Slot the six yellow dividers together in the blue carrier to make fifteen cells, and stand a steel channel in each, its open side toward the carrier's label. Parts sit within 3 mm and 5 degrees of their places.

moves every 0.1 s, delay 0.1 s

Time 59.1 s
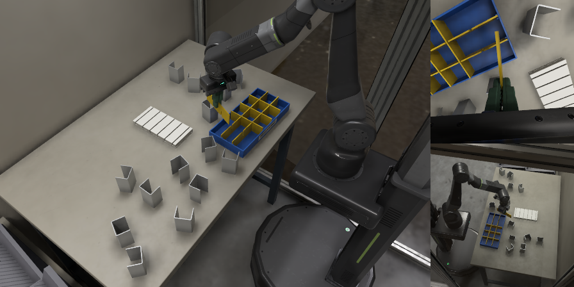C548 R508702476497600504418500443002e567581444

R537524490500479500500
R523530494500487500500
R510527497500494500500
R503518499
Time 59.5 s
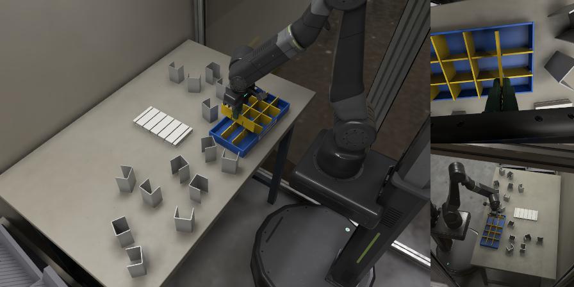C548 R522713472496600503436500423002e573579443

R501509500
hold
hold
hold
R500499500
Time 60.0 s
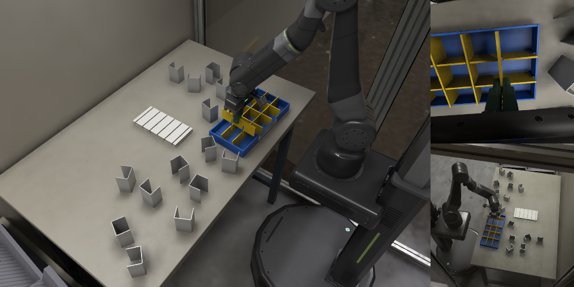C548 R522716472496600503436500423002e568581444

hold
R499499500
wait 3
R501505500
R501509500
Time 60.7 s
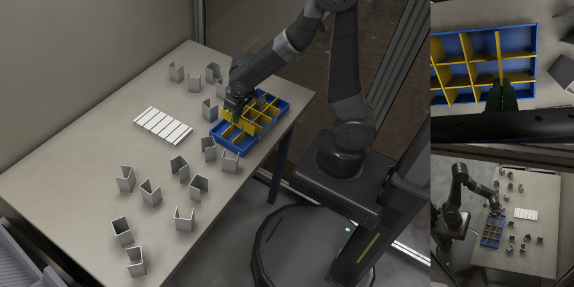C548 R521716472496600503436500423002e568581444

R501510500
R500509499
R501506499500500499500
R502504499
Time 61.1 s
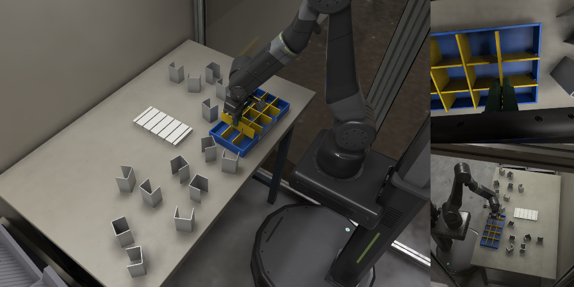C548 R521720472496600503436500423002e564583444

R501504500499500499500
R501504500498500498500
R500505500498500498500
R500505501498500498500
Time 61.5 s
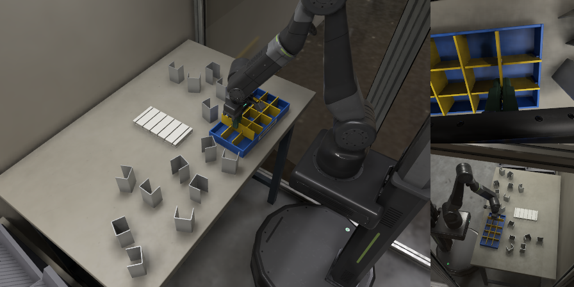C548 R521722472499600502436500423002e562584445

R500505501
R501506500
R501508500
R501509500
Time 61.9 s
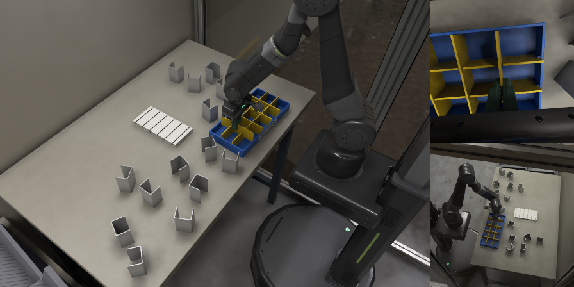C548 R521725472500600500436500423002e559585446

R501509500
R501507500
R501505500
R501503500500500500518
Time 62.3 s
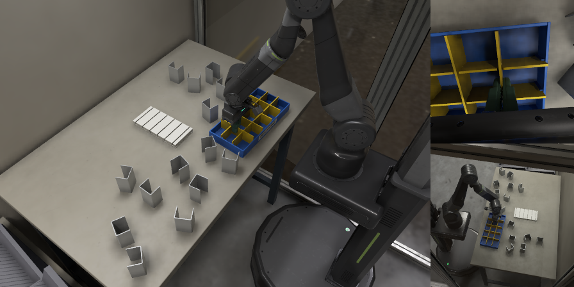C548 R521729472500600500436500423002e555587447

hold
hold
hold
hold
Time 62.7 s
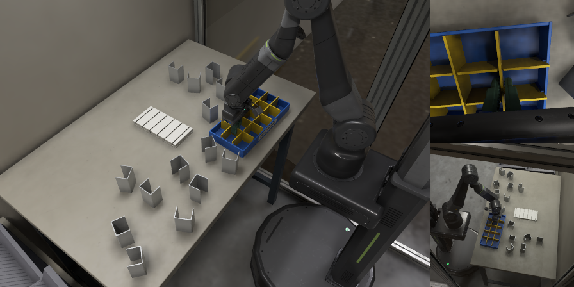C548 R521729472500600500436500423019e554588448

hold
R500498500500500500504
R500493500
R501485500
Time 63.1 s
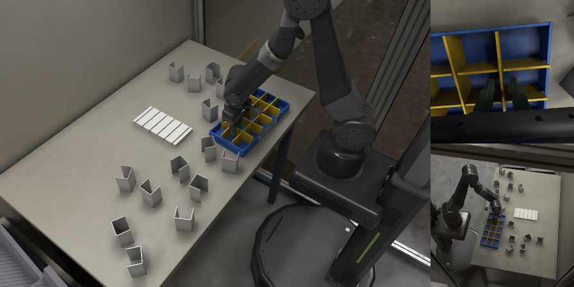C548 R521729472501600500436500423024e554588448

R502471502500502500500
R501460508500507500500
R501460524500521500500
R502467539500535500500
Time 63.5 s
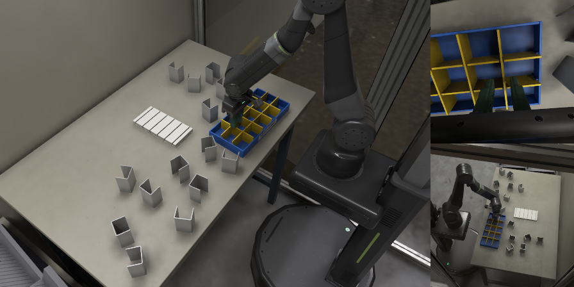C548 R521718474500600500433500426024e565583446

R502480549500543500500
R502491551500545500500
R502498551500545500500
R502500551501546499500
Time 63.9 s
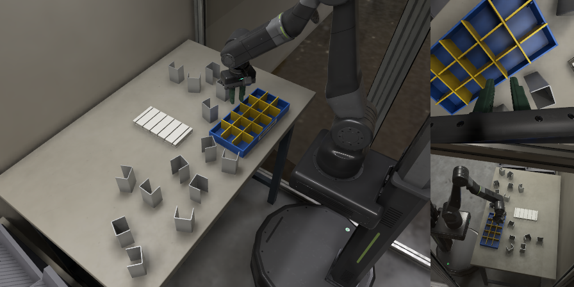C548 R522708492500600499403499475024e570582452

R503501551501546499500
R503502551501545500500
R502502551501545500500
R502501550501545500500
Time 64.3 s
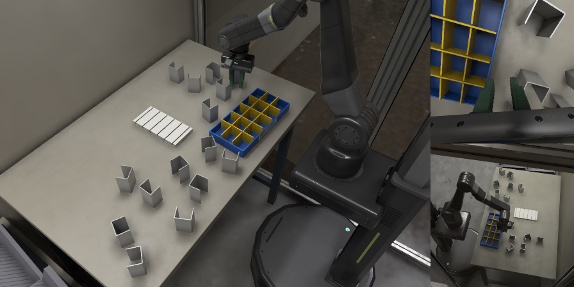C548 R523709514500600499409500541024e566586464

R502502550500545500500
R503502549500544500500
R503504543501539499500
R502505535501533499500
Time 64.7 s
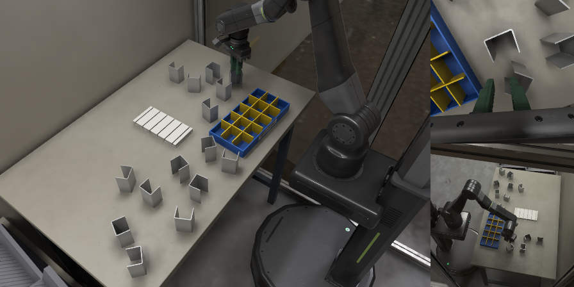C548 R524710536500600499454501589024e563592476

R501507523501522500500
R501507513500513500500
R501504505
hold
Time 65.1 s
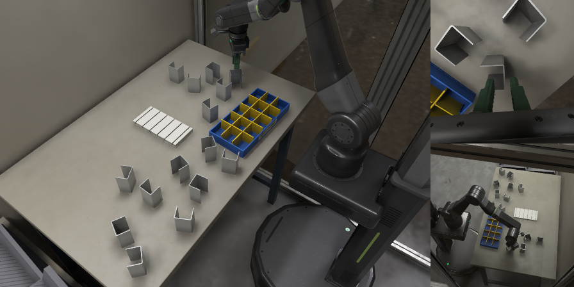C548 R525713548500600499488501599024e560597484

R500500499501500501500
hold
hold
hold
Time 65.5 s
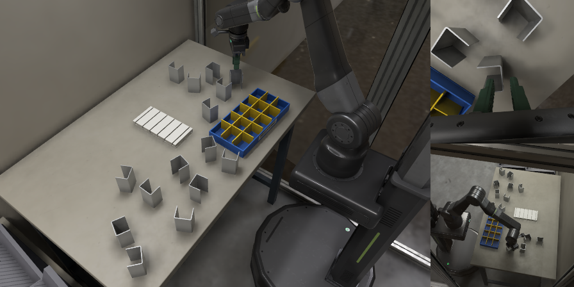C548 R525713548500600500490500599024e560597484

hold
hold
R501499498
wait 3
R500506500
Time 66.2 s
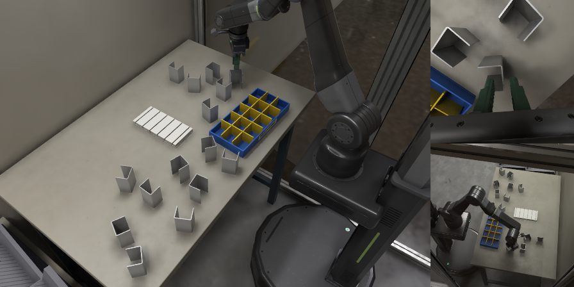C548 R525713548500600500489500599024e560597484

R500514500500500499500
R500522499
R501524499
R501517499
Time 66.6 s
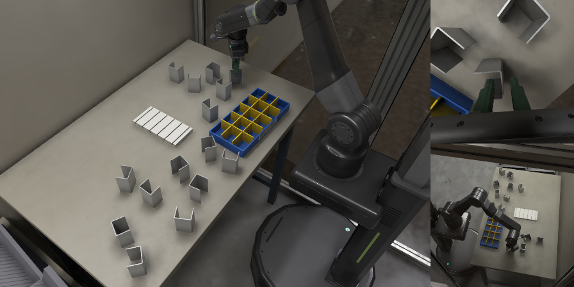C548 R524720548501600500489500599024e558600487

R501507499500500501476
hold
hold
hold
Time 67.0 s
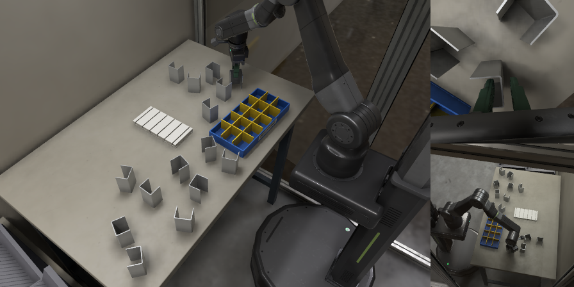C548 R525724548500600500489500599024e557601488

hold
hold
R500498499
R501493499
R501486499
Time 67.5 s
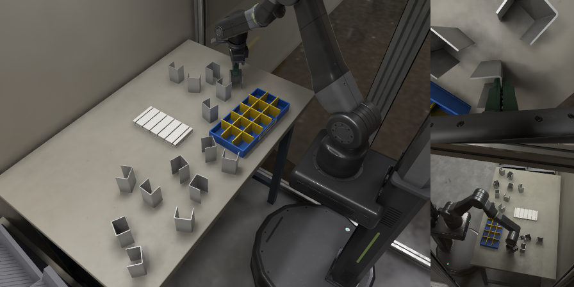C548 R524724548500600500489500599002e557601488

R501473499
R501461498
R505449494500497500500
R511445487500493500500
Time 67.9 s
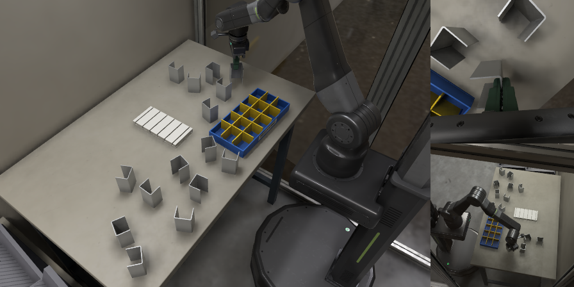C548 R525713548500600500489500599002e561597484

R523456473500486500500
R535473460500479499500
R542489453500475499500
R543498451500474500500
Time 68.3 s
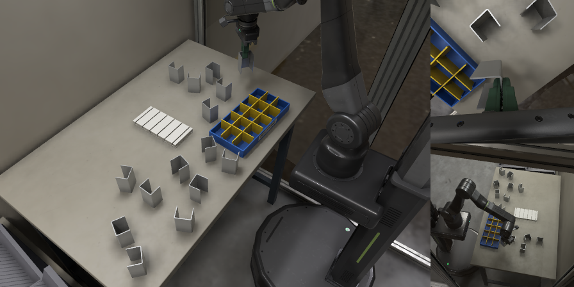C548 R534695537500600500470500595002e573585470

R543503451499474500500
R542505452499475500500
R537507459500478500500
R530508467500482499500
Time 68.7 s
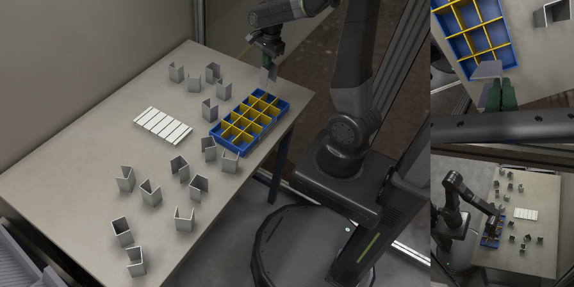C548 R552696517499600500436500577002e587578455

R519508478500489499500
R510507488500494500500
R504504495
hold
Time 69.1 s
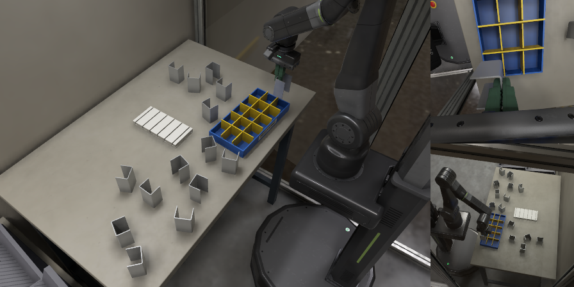C548 R561700507500600500423500564002e592576449

hold
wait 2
R500500500
hold
R500500500
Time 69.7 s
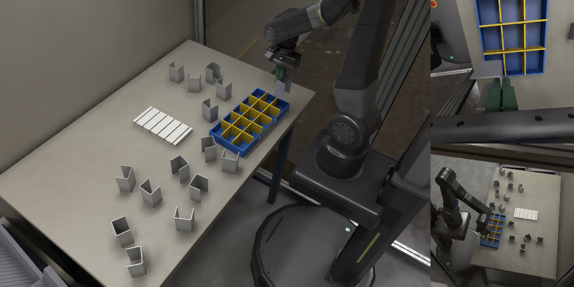C548 R561700506500600500423500564002e592576449

hold
hold
R500505500
R500513500
R500524500
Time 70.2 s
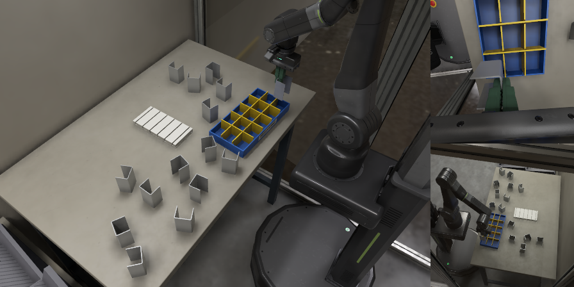C548 R561702507500600500423499564002e592576450

R500531500
R500534500
R500531499
R500525499500500500500
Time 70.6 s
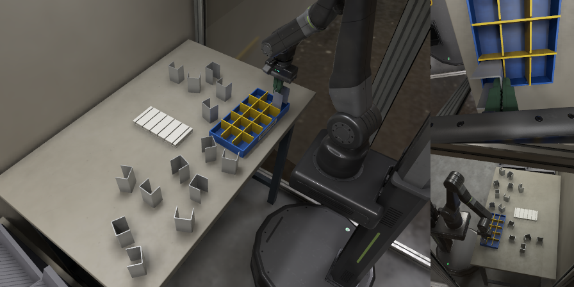C548 R561716507500600500423500564002e583579459

R501518499
R501510499
R501504499500500500522
hold
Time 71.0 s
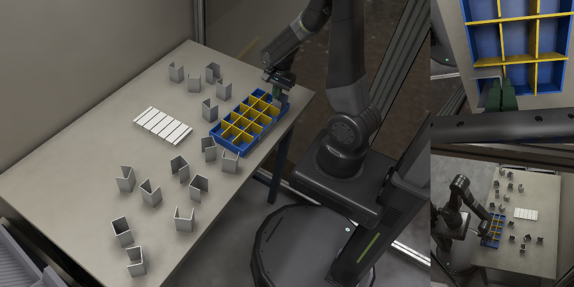C548 R561722507500600500423500564002e577582465

R500501500
hold
hold
hold
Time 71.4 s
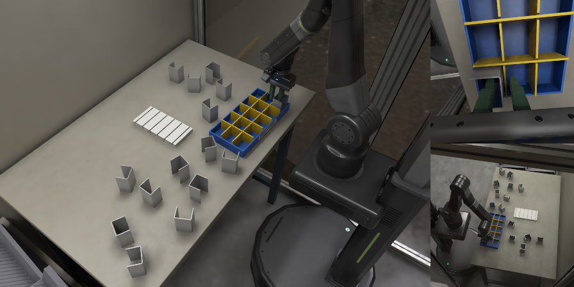C548 R561723507500600500423500564024e577583466

R500498499
R500493499
R500486500
R496476501500504500500
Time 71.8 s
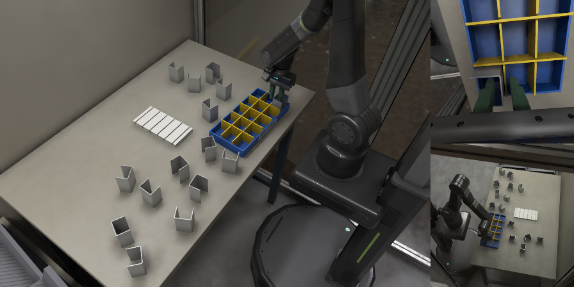C548 R561721507500600500423500564024e577582465

R489469503500510500500
R474473507500523500500
R461483512500535500500
R453493515500541500500
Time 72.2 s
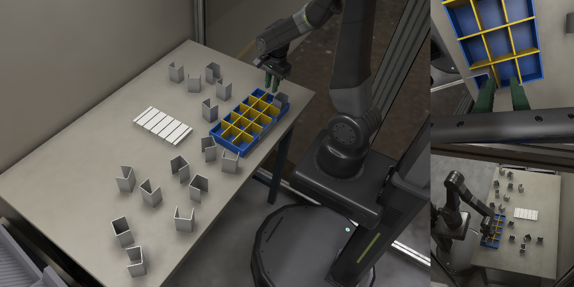C548 R553710509500600500441500580024e582579458

R451498516500543500500
R452500515500543500500
R452501515500543501500
R453502515500543501500
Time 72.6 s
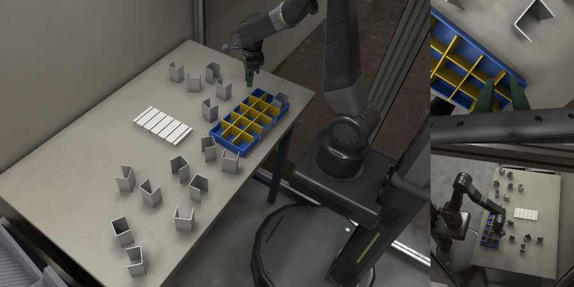C548 R532709516501600500499500600024e572583463

R454503515500542500500
R460505513500536500500
R468506510500530501500
R479506506500520501500
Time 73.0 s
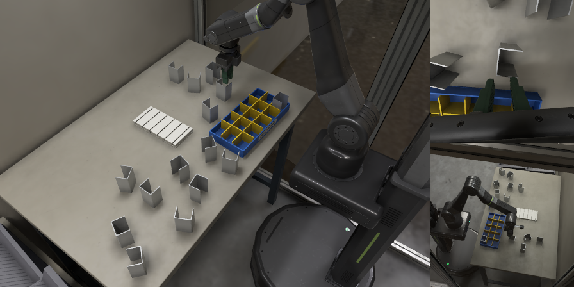C548 R514711522501600500554500584024e559590469

R488506503500511501500
R495504501500505501500
hold
hold
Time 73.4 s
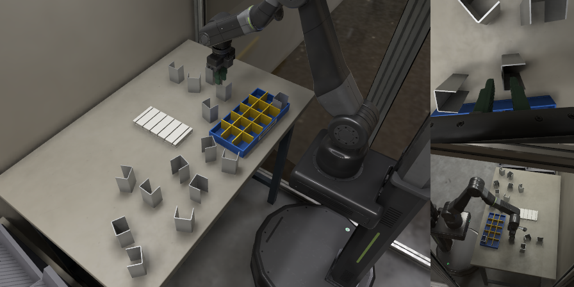C548 R509713524500600500566500575024e555594471

hold
R501500499
R501501499
R501507500
R501514500
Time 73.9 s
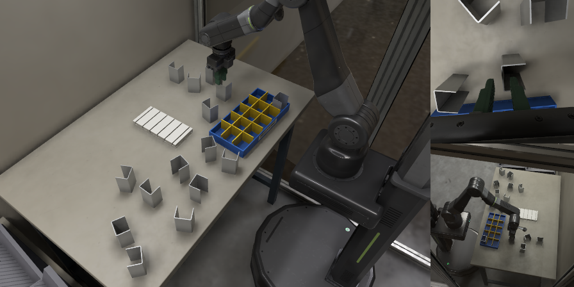C548 R509714524500600500566500575024e555594471

R501521499
R501524499
R501517499
R501507500500500500476
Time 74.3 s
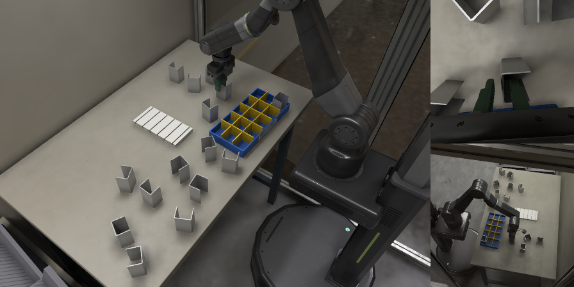C548 R509723524500600499566500575024e551597474

hold
hold
R500500499
hold
hold
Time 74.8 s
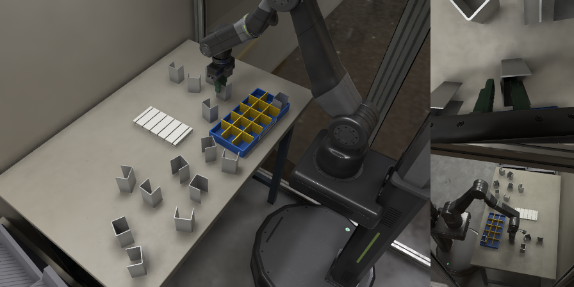C548 R509724524500600500566500575024e550598475

hold
hold
R501498499
R501493499
R501487500
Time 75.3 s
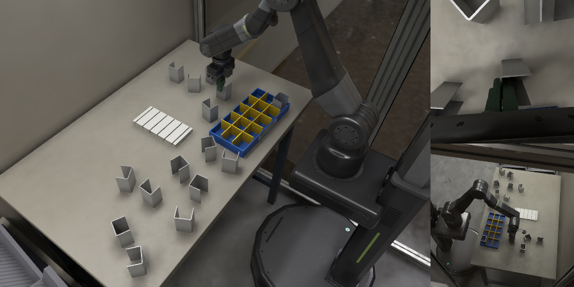C548 R509724524500600500566500575002e550598475

R500475500
R501464499500501500500
R505452498500505500500
R512448497500511500500
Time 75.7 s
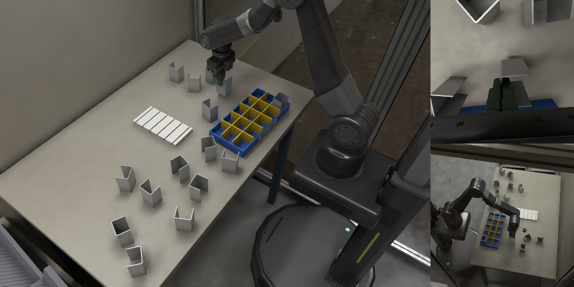C548 R509714524500600500566500575002e554594471

R524456495500523500500
R534471492500534499500
R539485491500540499500
R540494491500541500500
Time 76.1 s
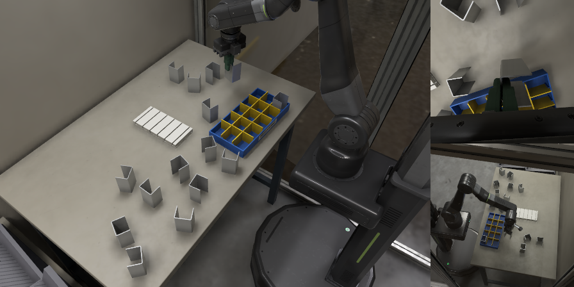C548 R518696522500600500587500550002e568585464

R540499491500541500500
R540502491500541500500
R540504490500540499500
R538505491500538499500
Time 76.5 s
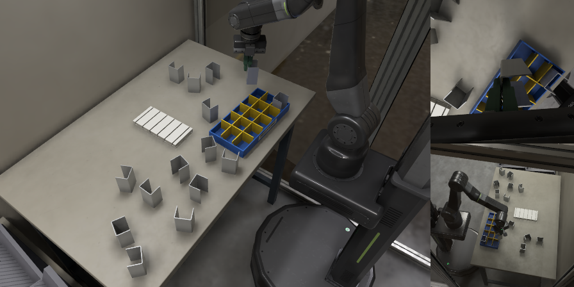C548 R535696518499600500600501491002e578580459

R533505492500534500500
R526506494500527500500
R518507496500518500500
R510507497500510499500
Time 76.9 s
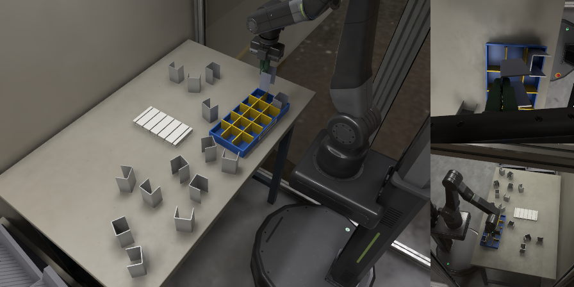C548 R549698515499600500583500444002e585578456

R504504498500505499500
hold
R501499499
hold
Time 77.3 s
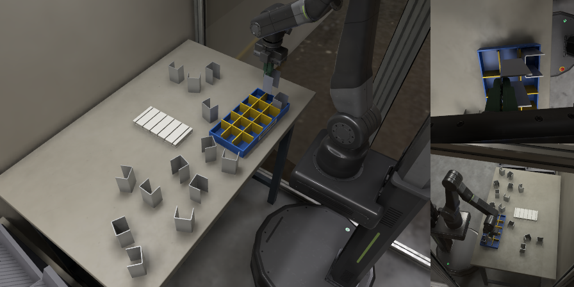C548 R551701514500600500577500436002e585578456

hold
hold
R500505500
R500513500
R500524500
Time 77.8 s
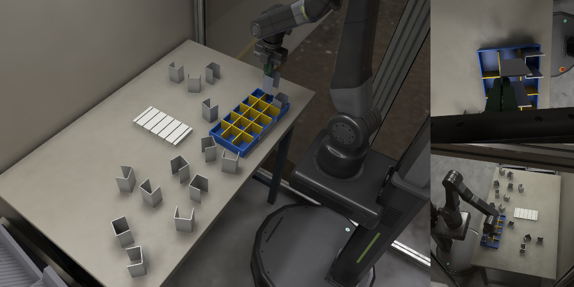C548 R551702514500600500577500436002e584578456

R500531500
R501534500
R501531499
R501525499
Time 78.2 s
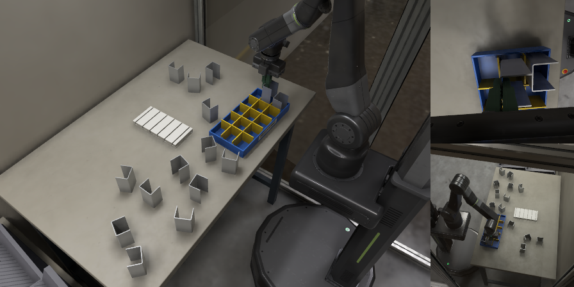C548 R552716514501600499577499436002e577582464

R500518499
R501510499
R501504499500500501522
R501501499
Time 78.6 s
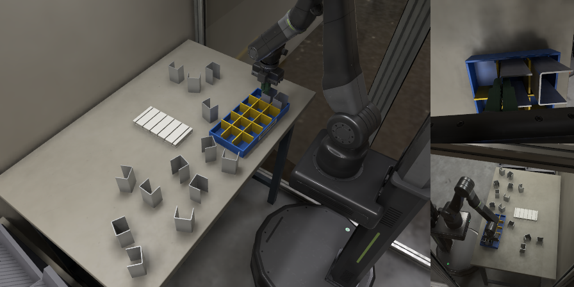C548 R551723515500600500577500436002e572585470

hold
hold
R500498499
R500493499
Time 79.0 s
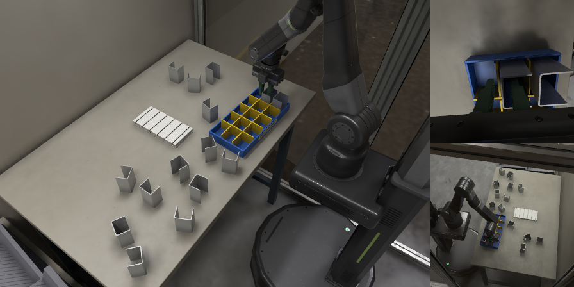C548 R552723514500600500577500436024e572586470

R499485499500499500500
R494473497500495500500
R484466493500489500500
R464472486501476500500
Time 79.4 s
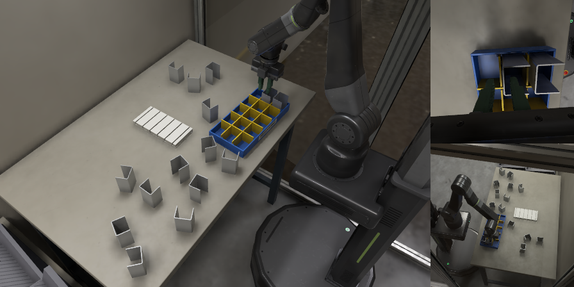C548 R550715514500600500580500440024e575583466

R446484480500463500500
R437494477500456500500
R435500476500455500500
R435502475500455500500
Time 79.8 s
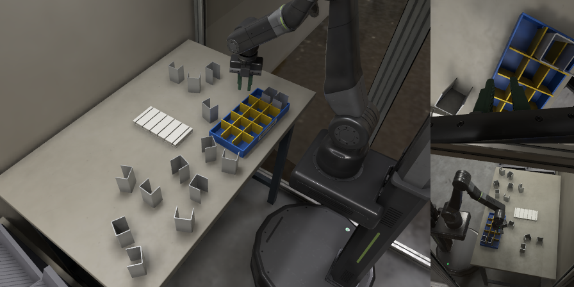C548 R527709506500600500600500491024e571582459

R436503476499456500500
R444505479499461501500
R454508482499468501500
R470509488500478501500
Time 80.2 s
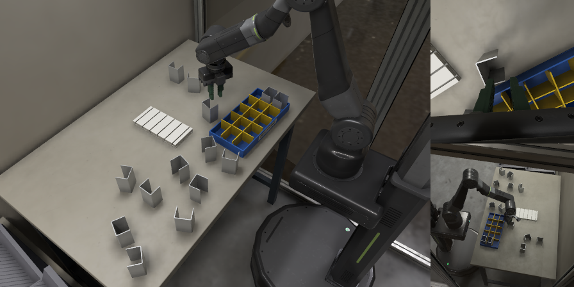C548 R501710496500600500587500549024e557588456

R483508494500488501500
R494504498500495501500
R499502499
hold
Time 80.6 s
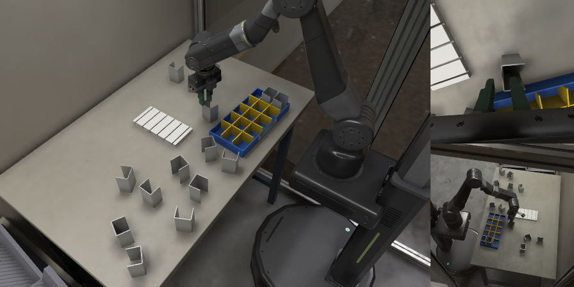C548 R494713494500600500578500563024e550591456

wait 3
R502499500
hold
R502499500
hold
hold
R501506500
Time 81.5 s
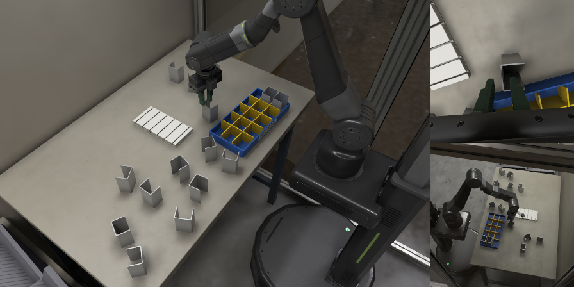C548 R494713494500600500578500563024e551591456

R501514500
R501522500
R501524500
R501517500
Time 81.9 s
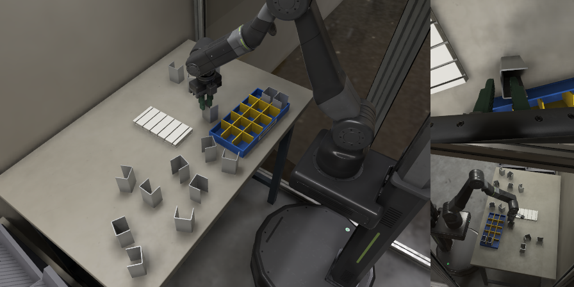C548 R495720494500600500578500563024e547594457

R501507500500500500476
hold
hold
hold
